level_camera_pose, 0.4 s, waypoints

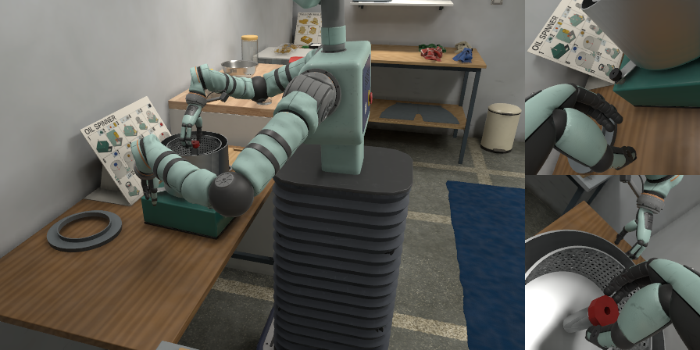R -218 509 1290, 2 100 4, -44 4 -90, 39, tips 13 13 105, 20 65 105, 5 65 105. L -311 590 1082, 0 100 1, 47 1 -88, 29, tips 13 -18 104, 20 -60 105, 5 -60 105. Base. Camera 1501, 0 43 90, 100 1 0
R446627572502600504456504410039t500500500i500500500m500500500 L422647520500600501547501412029t500500500i500500500m500500500 B500500500

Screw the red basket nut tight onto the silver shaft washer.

R446627572502600504456504410028t500505500i500494500m500494500 Lm500499500
